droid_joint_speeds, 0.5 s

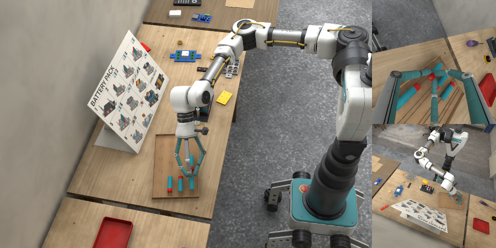R joints 86 18 -88 91 105 -56 28, 572 199 845, -16 63 -76, 82 51 25, 12, tips 0 -14 198, 7 4 197, -13 9 199. Torso joints 279. Base. Camera 380 973 2176, 15 -60 -79, -98 -17 -6

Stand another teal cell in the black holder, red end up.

[0.30, 0.22, 0.06, 0.02, 0.38, -0.33, 0.81, 1.00, 0.000, -0.009, 0.004, 0.009, 0.006, 0.002, -0.019, 0.006, 0.005, -0.002, 0.000, 0.000, 0.000]
